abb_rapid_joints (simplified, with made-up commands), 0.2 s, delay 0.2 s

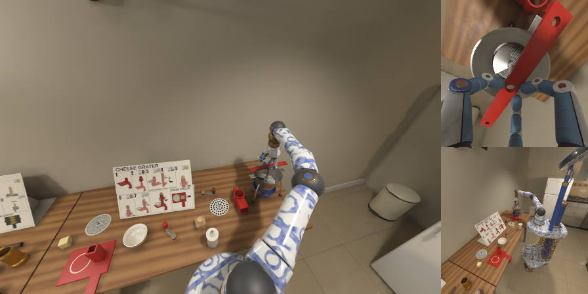R joints -101 -71 -98 56 -70 94 -8, 437 -469 229, 0 0 -100, 96 -27 1, 25, tips 0 -26 133, 13 12 131, -14 12 130. Torso joints 580. Base. Camera 16 106 822, 71 -42 -57, -51 -86 0
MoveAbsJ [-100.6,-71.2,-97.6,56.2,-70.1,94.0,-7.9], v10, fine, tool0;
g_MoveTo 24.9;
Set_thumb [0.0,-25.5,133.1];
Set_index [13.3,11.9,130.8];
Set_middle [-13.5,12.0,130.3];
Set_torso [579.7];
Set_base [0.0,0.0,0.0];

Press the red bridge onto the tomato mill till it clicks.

MoveAbsJ [-100.5,-71.4,-101.2,56.8,-67.4,91.2,-8.5], v80, fine, tool0;
g_MoveTo 10.0;
Set_thumb [0.0,-16.4,128.1];
Set_index [8.3,4.7,126.0];
Set_middle [-9.0,5.6,126.0];
Set_torso [580.6];
